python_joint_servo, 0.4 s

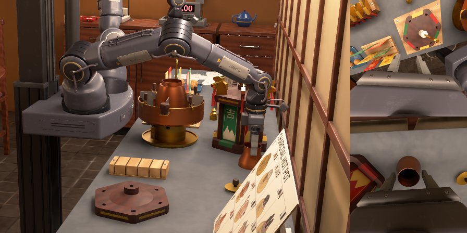R joints 8 68 23 60 -47 64 25, 622 -156 63, 0 0 -100, 4 -100 0, 72. L joints 25 -5 -7 116 -20 60 -47, 285 409 261, 0 0 -100, -41 -91 0, 44. Torso joints 529. Base. Camera 560 -1842 651, -11 95 -28, 99 13 4
right.servo_j([0.134, 1.187, 0.400, 1.048, -0.823, 1.112, 0.430])
right.gripper.move(0.072)
left.servo_j([0.431, -0.092, -0.116, 2.024, -0.357, 1.044, -0.819])
left.gripper.move(0.044)
torso.move(0.529)
base.move(0.000, 0.000, 0.000)

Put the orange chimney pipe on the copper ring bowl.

right.servo_j([0.133, 1.180, 0.401, 1.051, -0.821, 1.116, 0.431])
right.gripper.move(0.050)
